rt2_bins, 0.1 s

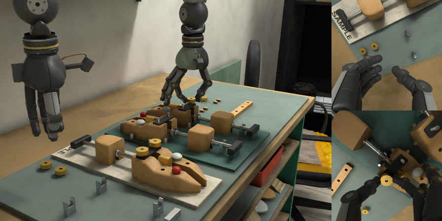R 542 -111 989, 0 0 -100, 70 72 0, 20, tips 0 -20 145, 23 77 145, 0 18 146, -23 77 145. L 596 351 1039, 0 0 -100, -88 47 0, 20, tips 0 19 145, 23 -18 147, 0 -18 147, -23 -18 147. Base. Camera 52 790 1320, 51 -79 -34, -84 -54 1

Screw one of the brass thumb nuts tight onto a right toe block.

0 128 128 128 128 129 86 244 128 128 128 128 128 128 128 128 128 128 128 128 128 128 128 128 128 128 216 128 128 128 128 128 128 128 128 128 128 128 128 128 128 128
